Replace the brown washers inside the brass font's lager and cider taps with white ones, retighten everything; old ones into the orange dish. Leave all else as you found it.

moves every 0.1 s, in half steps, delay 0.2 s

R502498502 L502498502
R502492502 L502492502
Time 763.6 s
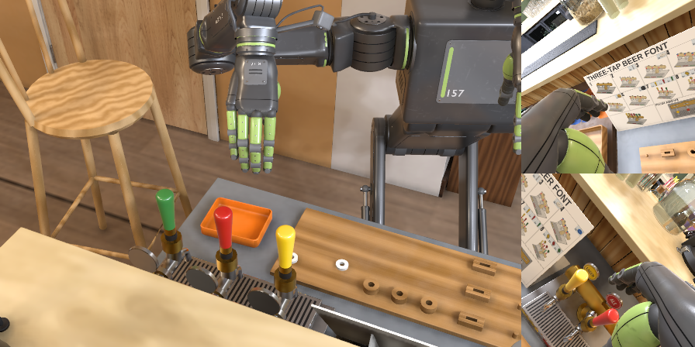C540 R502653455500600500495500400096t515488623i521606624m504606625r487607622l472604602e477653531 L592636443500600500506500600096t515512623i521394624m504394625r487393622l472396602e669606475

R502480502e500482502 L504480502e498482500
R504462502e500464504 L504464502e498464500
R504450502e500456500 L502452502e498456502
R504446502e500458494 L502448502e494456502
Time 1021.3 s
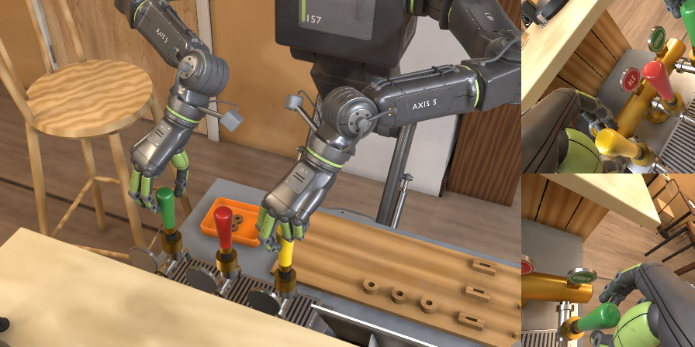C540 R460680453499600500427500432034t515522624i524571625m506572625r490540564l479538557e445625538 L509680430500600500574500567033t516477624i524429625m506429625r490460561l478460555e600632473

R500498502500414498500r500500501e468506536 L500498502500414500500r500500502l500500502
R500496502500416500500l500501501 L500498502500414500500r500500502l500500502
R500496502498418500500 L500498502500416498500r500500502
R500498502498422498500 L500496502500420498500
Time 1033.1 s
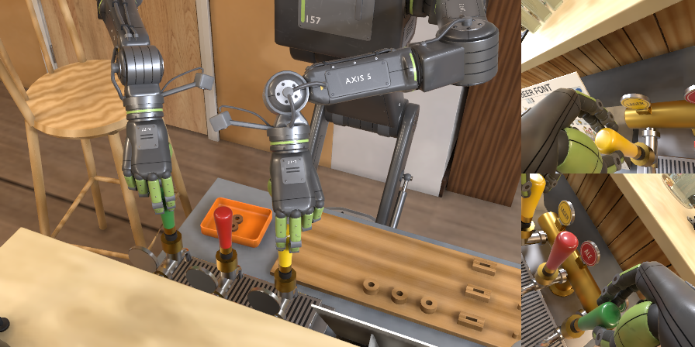C540 R459680453500600500505500400022t514528624i525565625m506565625r490540560l479540554e433625550 L509680430500600500496500600022t516470623i524434625m506434625r490460558l479460553e583625474

R502496502500588500500t504529489i498485495r499501498l500501498 L502498502500586502500e546510496
R502496502500588502500 L502498502500584500500
R502496502500584502500r500501499 L502498502500582500500i498512496r499499499
R502496502500580500500t504528489r500501499 L502498500500580502500
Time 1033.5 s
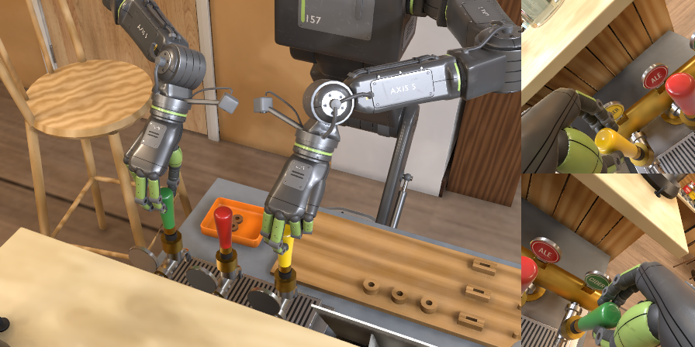C540 R459680453500600500444500417021t514528624i524565625m505565625r490541557l479541551e439626544 L509680430500600500557500582022t516470623i524434625m506434625r490459557l478459552e597627473

R500496502500578500500e569502445 L502498500500578502500
R500496502500580500500 L500496502498578500500
R500496502500574500500t503521493i498488496m500489496e579506452 L500496504498574500500t501480493i499509497m500511496
R502496504500546500500t501507498i499496499m500496499 L500496504500548502500t500493498i500503499m500504499
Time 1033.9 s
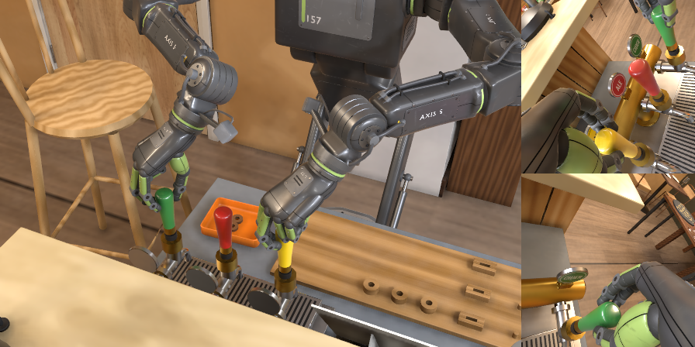C540 R459680453500600500406500465021t514529624i524565625m505565625r490542556l478542551e451625533 L509680430500600501593500536022t516471623i524434625m506434625r490458556l478458551e599633473

Rt500499500i500501500m500501500 Lt500501500i500499500m500499500
Rt500497500i500503500m500503500 Lt500503500i500497500m500497500
R498496506500494500500t500496500i500505500m500505500 L498498506498494498500t499503500i500496500m500496500
R498498504500464500500t501495500i500506500m500506500r500499504l500499504 L500498504498466498500e516482499
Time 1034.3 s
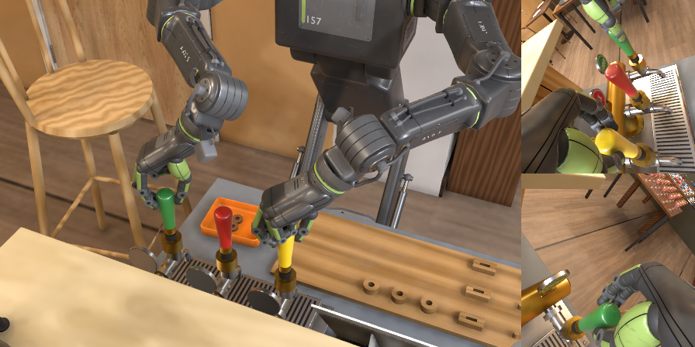C540 R460680453500600500400500500024t513527624i524565626m505566625r490543556l478542551e461626527 L509680430499600501600501501024t517472624i524433625m506433625r490458556l478458551e593637473

R500500502500434500500t501497500i499504500m501503500l500499503 L500498502500434500500i500501500m500499500
R500500504500422500500i499501500r500498507l501498505 L500498504500422500500t500502500i500501500r500501501l500501501
R500498504500422500500r500499504l500500503e440492545 L500496506500422500500t500502500i500500501r500502503l500501504
R498498504500420498500r500500504l500500503 L500498504500420500500t500502501r500501506l500501503e494470502
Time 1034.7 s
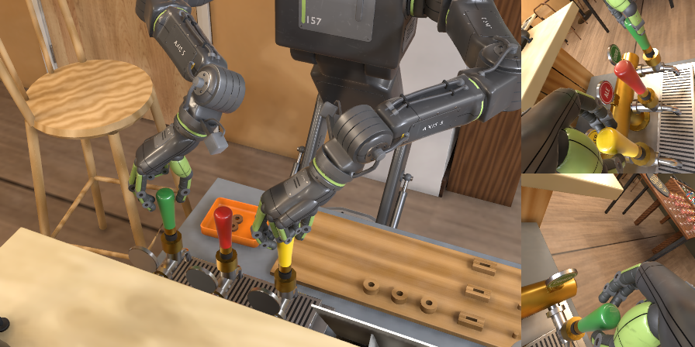C540 R460680453500600500403500474035t514522624i524572626m506572625r490542559l478541553e454625531 L509680430500600500596500526030t516475624i524430625m506429625r490458556l478458551e598633473

R498498504500416498500r500500502l500500502 L500498502500416500500i500499500m500499500l501502503
R500500504500414500500r500500502 L498500502500414500500t499501500i500499500r500500503l501502503
R500498502500414500500r500500502l500500501e460514542 L498496502500412500500r500500502l501501503
R500498502500416498500l500500501e470508535 L500498502500414500500r500500502
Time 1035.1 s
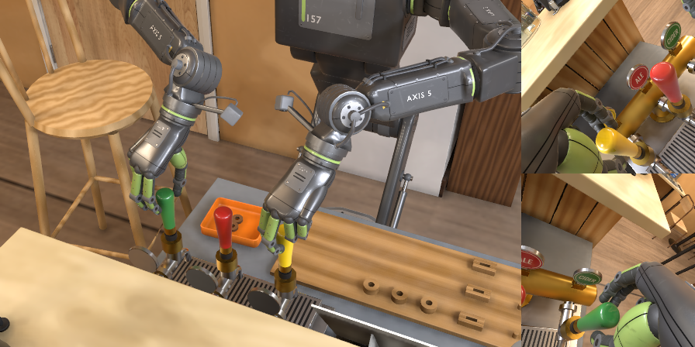C540 R460680453500600500437500423035t514522624i523571626m506572625r490541564l478540557e441624542 L510680430500600500564500577033t516477624i524430625m506429625r490459561l478460555e598626473

R500498502500418498500 L500496502500416500500r500500502l501500502
R500498502498420498500 L500496502500418500500r500500502
R500498502498422500500 L502500502500420498500r500500502
R500498502500420500500l501499501 L502500502500420498500
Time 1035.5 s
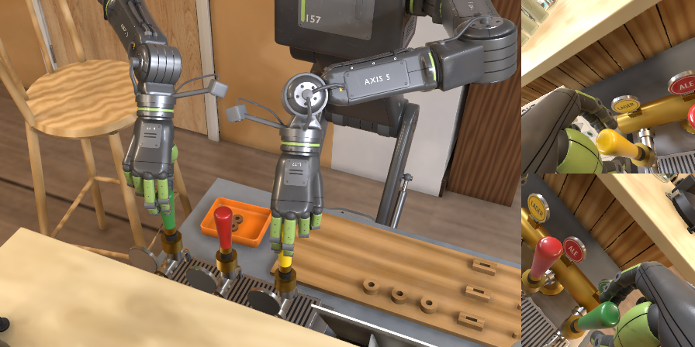C540 R459680453500600501495501400035t514522624i523571626m506572625r490541566l478540559e433627550 L509680430499600500505500600034t515478624i524429625m506428625r490460564l479461558e586623474

R502498502500420500500 L502498502500420500500l500499501e415508528
R504498502498434500500t501510501i500494500m500489500 L502498502500436500500t500490500i500505500m500510500
R506498504498466500500t501511501 L502496502500468500500m500511500
R504498504500490502500t500506500i500494500m500494500 Lt500494501i500506500m500505500
